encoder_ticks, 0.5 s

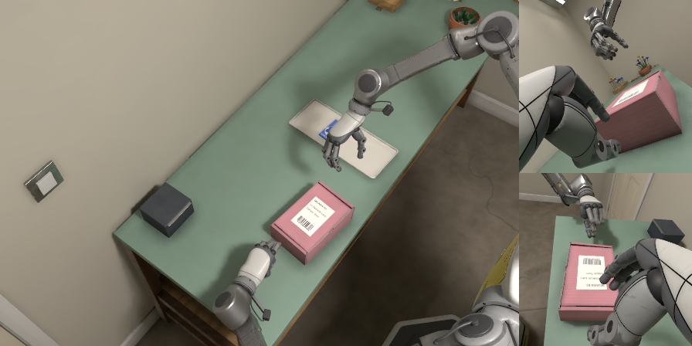R joints 96 59 -120 90 -18 39 126, 598 -135 207, -35 12 -93, 47 88 -6, 60, tips 12 13 134, 25 89 136, 6 89 135, -11 89 131. L joints 49 56 -86 75 11 52 49, 630 178 73, 10 -68 -73, -15 71 -69, 16, tips 15 -28 134, 16 -74 135, 7 -47 80, -11 -43 71. Torso joints 752. Base. Camera 228 713 1500, 35 -43 -83, -79 -61 -3
3141,2724,686,3070,1841,2494,3479,60,12,13,134,25,89,136,6,89,135,-11,89,131,2606,2687,1072,2898,2175,2635,2601,16,15,-28,134,16,-74,135,7,-47,80,-11,-43,71,752,0,0,2048

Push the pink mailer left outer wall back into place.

3140,2723,686,3069,1841,2493,3478,60,12,13,134,25,88,135,6,89,136,-11,90,131,2730,2828,1005,3040,2186,2535,2853,39,12,-13,134,16,-89,135,7,-47,80,-11,-43,71,753,0,0,2048
